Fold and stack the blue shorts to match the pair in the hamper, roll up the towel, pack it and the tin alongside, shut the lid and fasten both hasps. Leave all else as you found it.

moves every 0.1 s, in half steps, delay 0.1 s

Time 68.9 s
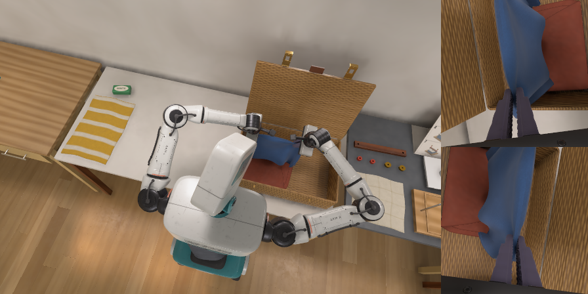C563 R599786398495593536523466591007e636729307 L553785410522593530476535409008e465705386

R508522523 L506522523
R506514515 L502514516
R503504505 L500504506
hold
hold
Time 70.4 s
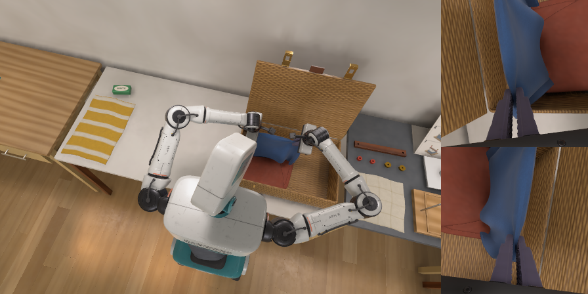C563 R601790402495593536523466591007e635729310 L554789415522593530476535409008e466708387

R507446525 L505446526504500499500
R507458527504500499500 L505458528504500501500
R508468529504500499500 L506466529504500501500
R509478535504500499500 L507476535506498498500
R511484541506500498500e491488519 L509486541508498498500
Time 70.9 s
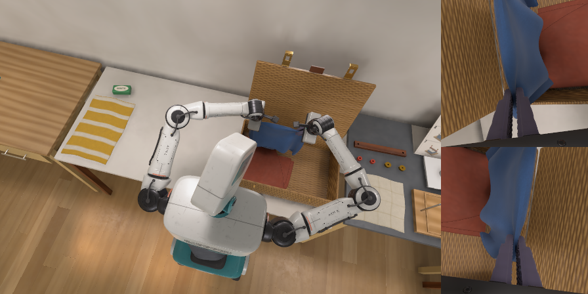C563 R602775410496592539523463590007e633725315 L555775422523592532476537410008e467706385

R513490542508500498500 L512490544508500498500
R513492542507500496500 L512492544506500498500
R512496536507500496500 L510494537508500498500
R509496527 L505496528508500498500
R505500511504502499500 L502502514
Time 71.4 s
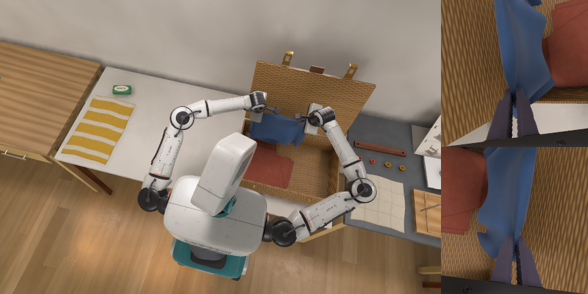C563 R605772421497590544522458588007e630723321 L558772433524590537478542412008e471708385

R501508502 L499508504
R502516499502500499500 L500514500
R501520498 L499518498
R501520496 L499520498
R498518494 L497518497
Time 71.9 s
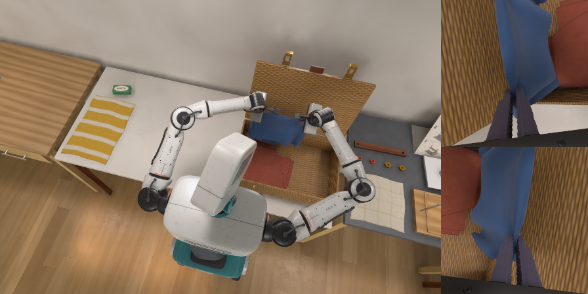C563 R605775423497589545523456587007e630725321 L559775435524589538478543413007e471710386

R496514486498500501500 L494514487498500501500
R495510474494500502500 L491510475496500501500
R493508465494500502500 L489508466495500503500
R489508459494500502500 L487508458493500504500
R489510453494500500500 L488510454492500502500
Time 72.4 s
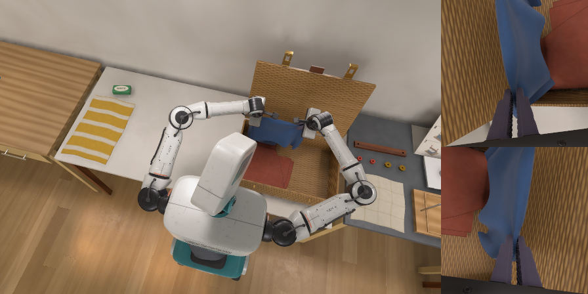C563 R604779418496590543523459588007e632726319 L557778430524590536477541412008e469710387

R490512455492500500500 L488512456494500502500e489486497
R492514461492500502500 L488514462492500502500
R492514469494500502500 L490516472493500504500
R496516485496500501500 L496518485
R501520496 L499518496
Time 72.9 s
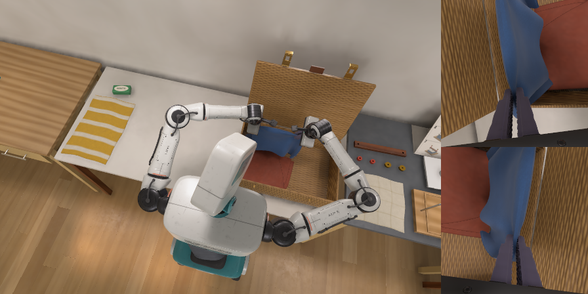C563 R601782407495593537523465591007e634727313 L555782419522593530477535409008e466708386

R502522501e499498502 L499520502
R502522506 L500522506
R504522514 L502524514
R507522517 L505524517
R505514511 L503514512
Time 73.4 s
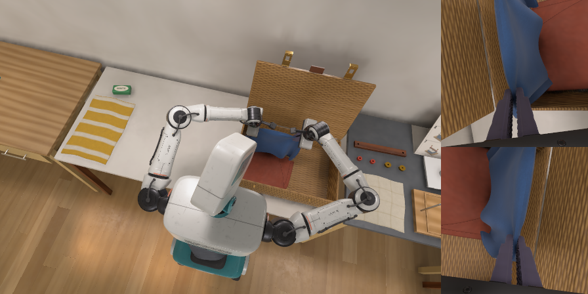C563 R601787408495593537523466591007e634728314 L555787420522593530476534409008e468711388

L499504504
hold
hold
hold
hold
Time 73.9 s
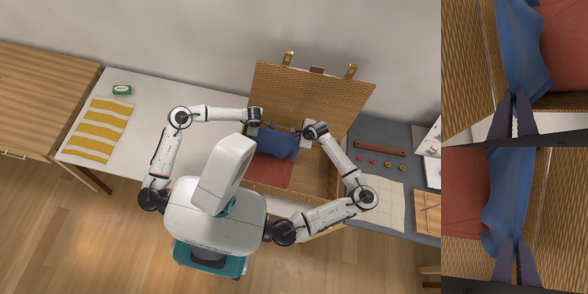C563 R602790410495593537523466591007e633729315 L555790422522593530476534409008e468712388

hold
hold
hold
hold
hold
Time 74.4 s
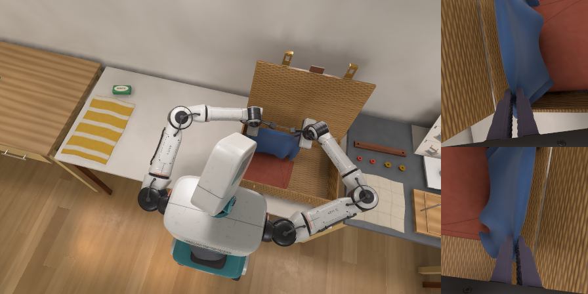C563 R602790410495593537523466591007e633729315 L555790422522593530476534409008e468712388

R503514505498500501500 L502514506498500501500
R505528509496500501500 L503528512496500501500
R503532510494500500500 L501532510496500501500
R501528504 L499528504496500501500
R500524494496502501500 L497524497496500501500
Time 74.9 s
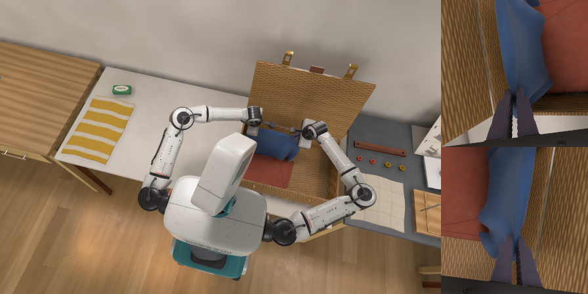C563 R602795411494594534523468592007e633730318 L556795423521594527476532408008e469716389

R499522488496502501500 L497522488496500501500
R497520482496500501500 L495520483496500501500
R494518477496500501500 L492518477494500502500
R492516471494500502500 L490516472494500502500
R493514467492500502500 L491512467495500503500
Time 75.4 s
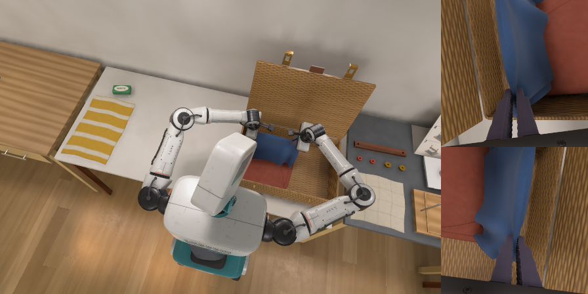C563 R601801408493595531524472593007e633732317 L555800420521595523476528407008e469718390

R492512463492500502500 L491512465495500503500
R492510461494500502500 L490510461494500502500
R489512459494500502500 L488510462494500502500
R490512461494500500500 L488512462492500502500
R490514463494500500500 L491514465e499494498
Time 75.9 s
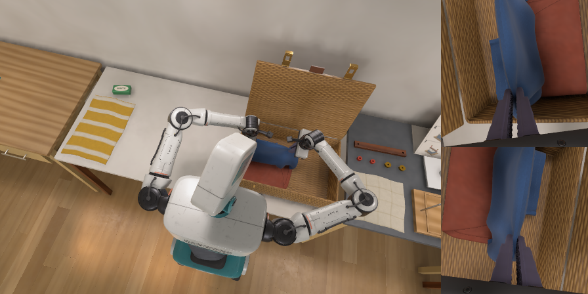C563 R599804398492596526525477594007e635733312 L552804410519596519476523406007e467718390

R493518465494500502500 L491516467495500503500
R493520467494500502500 L491518467495500503500
R492520471494500502500 L490520470494500502500
R492522471494500502500e502500491 L490522472496500501500
R493522473494500502500 L491522475496500501500
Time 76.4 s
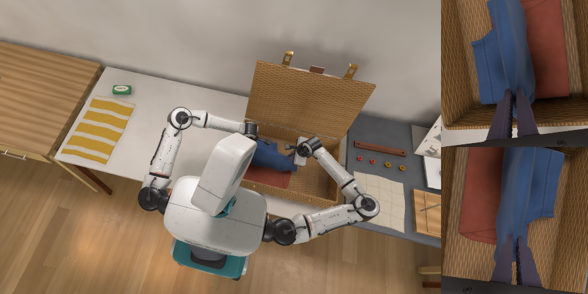C563 R597809389491597521525482595007e636735308 L550809401518597514475518405007e467717390

R498512484 L496514485
hold
hold
hold
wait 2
R496512486 L494512487498500501500
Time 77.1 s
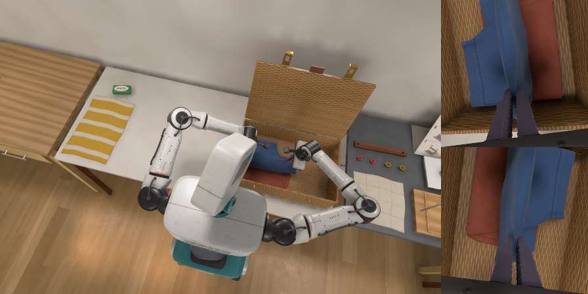C563 R596812385490598519525484596007e637735307 L549812398518598512475516404007e467718391

R493526473498500501500 L491526473496500501500
R491532467496500501500 L490532470
R492532469496500501500 L492530469497500503500
R494530471496500501500 L492530471
R495528472496500501500 L492530471496500501500
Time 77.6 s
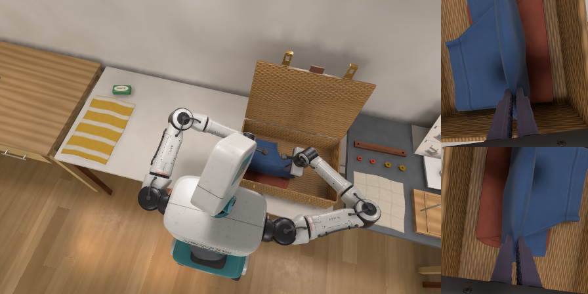C563 R594819378490598516525486596007e637737304 L547819391517598510475514404007e468720391

R493528475 L491528475
R493528475498500501500 L491528475498500501500
R493528475 L491528475
R494526477498500501500 L494526477498500501500
R494526479 L495526481
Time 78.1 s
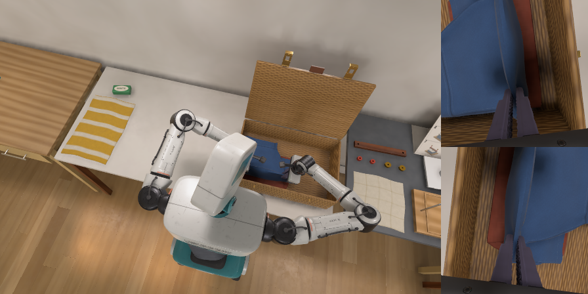C563 R592827372489598515525488596007e638740301 L545826384517598508475512404007e470723391

R495524481498500501500 L493524483
R497522482 L495522483498500501500
R498520484 L496520485e512504497
R496520486 L494520487
R497518488 L495518489
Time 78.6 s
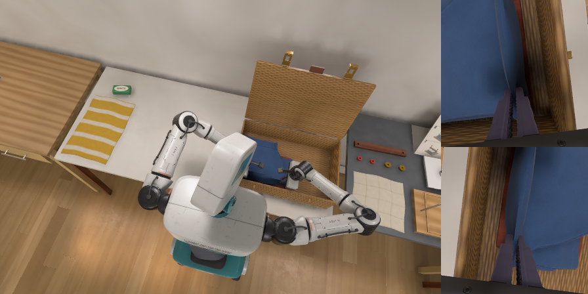C563 R591833367489598514525489596007e638742299 L544833379516598507475511404007e472725391

R497516490 L495518489
R498516492 L495516491
R500510494 L498510494
hold
hold
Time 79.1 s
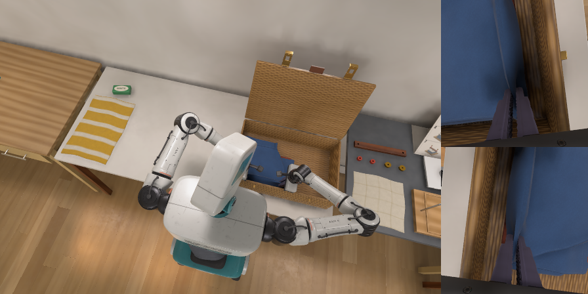C563 R590836365489598514525489596007e638743298 L544836377517598507475511404007e473727391

hold
R501502502498500501505 L499502502499500502510
R501502502496500501510
L498500501496500501500
R502500499496500499519 L498500501496500501519
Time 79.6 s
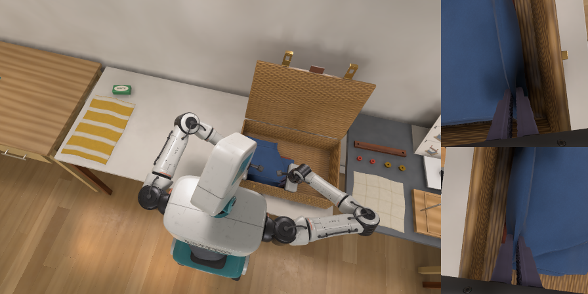C563 R590836365488599513525491596007e638743299 L543836377516599506475510404017e474727391

hold
R498496501498500501500 L502496499498500501500
R500486500498500501500 L501486498496500501500
R500472500498500501504 L500474500496500501504
R498460499496500501500 L500458500
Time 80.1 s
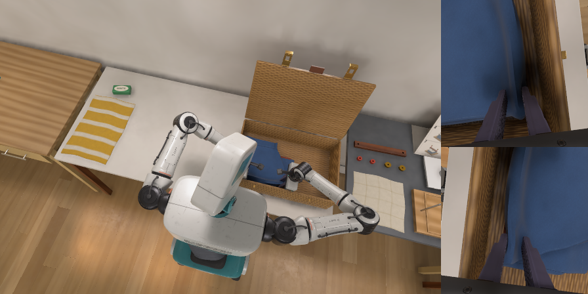C563 R591834365488599510525493597030e638743300 L543834377515599503475506403030e472728391

R499450496498500501503 L499448496498500501503
R499442496 L499442498500500500500
R502438499502500499504e500482484 L499438498502500499503
R501436498e501480481 L498434499502500499500
R501432498502500499503 L496434499502500499504
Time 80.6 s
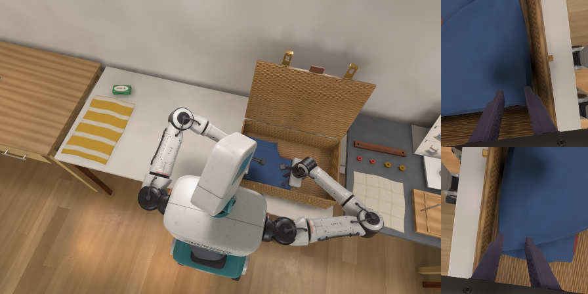C563 R591819364488599510525493597037e639739296 L543819376515599503475507403036e468720391

R503436497502500499500 L494436500504500501500
R503440497502500499503 L492440500504500501503
R503448495504500499500 L484448502502500499500e475464492
R502454491504500499504 L472454505504500499503
R498458486504500499500 L458458507504500499500
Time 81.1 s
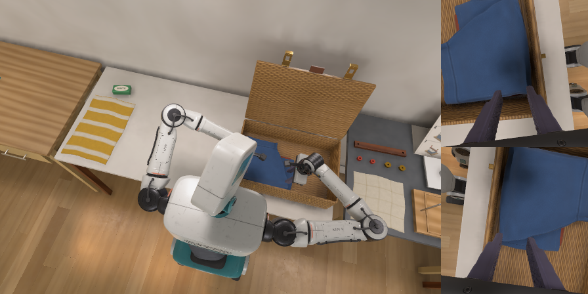C563 R591804363489599513525490596043e639736291 L541804376516599506475509404043e462709389

R497462480504500499503 L447462510504500499504
R498466476504500499500 L435466513504500499500
R498472478 L435472513
R498484486502500499500 L459484509502500501500
L486496504
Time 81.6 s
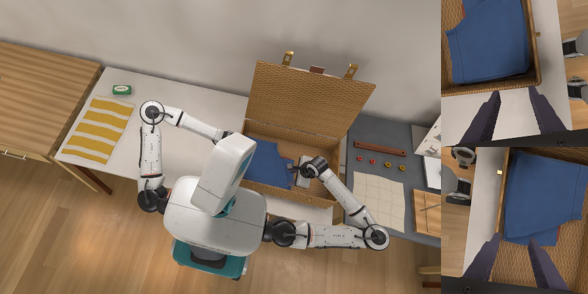C563 R591793357490598517525486596050e639736284 L525793379518598510476514404050e445703388

hold
hold
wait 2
L500500500
R498500501
hold
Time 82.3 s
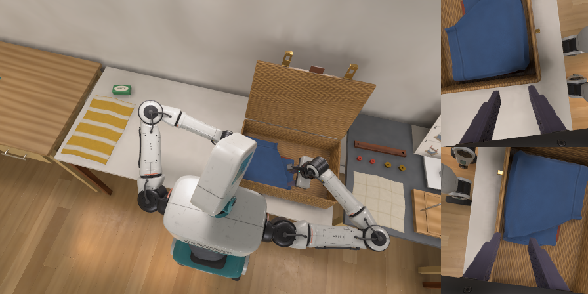C563 R591793357490598517525486596050e639736283 L524793379517598510475514404050e443702387

hold
hold
B500500502
B499500507
B499500513
B498500520
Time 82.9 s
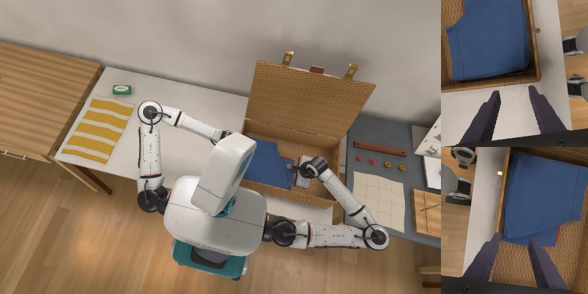C563 R590793357490598517525486596050e639736284 L524793380517598510476514404050e442702387

B498500526
R501500502 B497500533
L498500501 B496500539
R498500501 B496500545
B495500550
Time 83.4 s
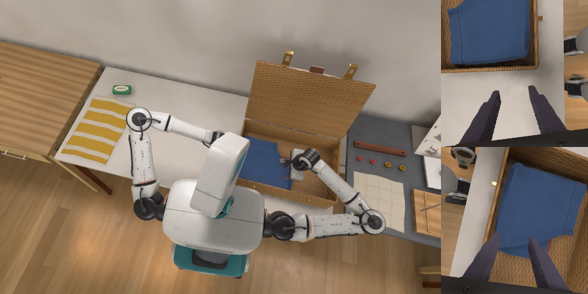C563 R583793365488598516515486598050e638736298 L515793380516598512485514402050e432702378

B495500556
B494499561
B494499565
B494500569
R498500501500498500500 B493500573
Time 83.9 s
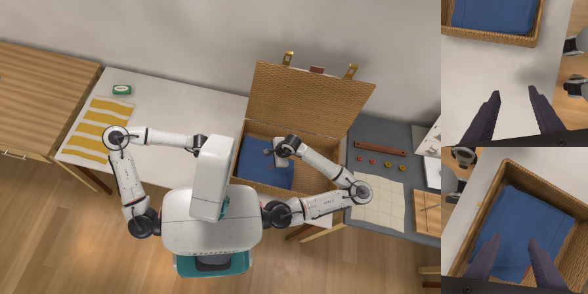C563 R563793379485598513492486599050e633736326 L493793378512598515509514401050e414702358

B493499576
R500498500500500500500 B493499579
B492500581
B492500582
L498500499 B492499582
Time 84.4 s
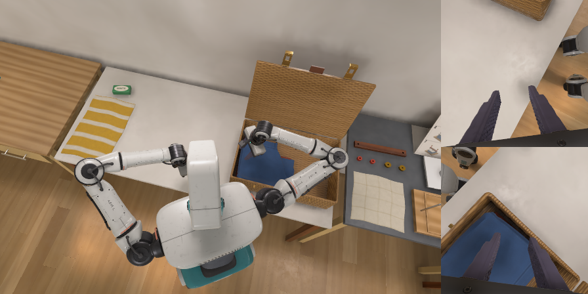C563 R535793390482598507463486592050e617736360 L468793369508598518537514408050e398702327

B492499583
B493499583
B493499582
B493500581
B492500579
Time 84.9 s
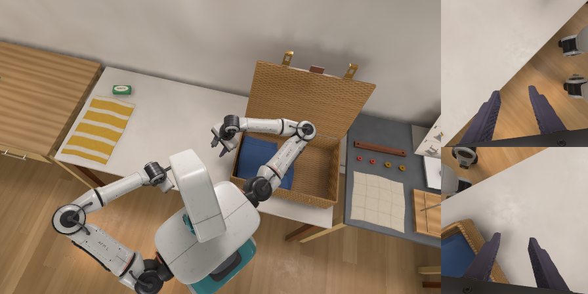C563 R502793392481598501436486575050e589736389 L445793351502598520564514425050e392702289

B493500577
B493499574
B493499570
B494500566
L502498499 B495500562
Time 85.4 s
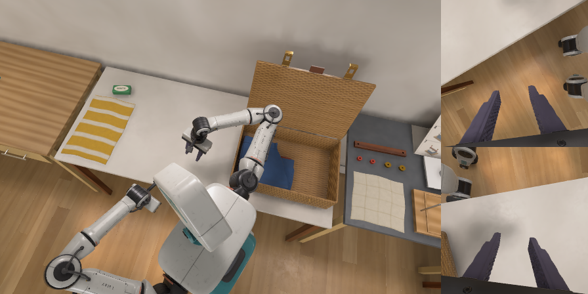C563 R475793386481598496418486556050e557736407 L431793331496598519582514444050e398702254

B495500557
B495500552
B495500547
B496500541
B497500534
